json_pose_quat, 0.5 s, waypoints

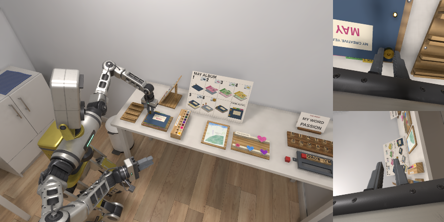R 432 -40 231, 76 65 -7, 3 -13 -99, 23. L 297 463 49, -1 1 -100, -97 26 1, 20. Base. Camera 616 -530 1079, -14 70 -70, 98 18 -2
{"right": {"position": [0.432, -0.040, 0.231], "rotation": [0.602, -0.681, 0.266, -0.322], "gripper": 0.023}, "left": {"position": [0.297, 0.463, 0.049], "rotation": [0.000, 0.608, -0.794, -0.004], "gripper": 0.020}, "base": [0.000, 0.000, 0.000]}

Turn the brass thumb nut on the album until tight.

{"right": {"rotation": [0.601, -0.681, 0.266, -0.322]}, "left": {"position": [0.298, 0.463, 0.049], "rotation": [0.001, 0.410, -0.912, -0.002], "gripper": 0.000}}
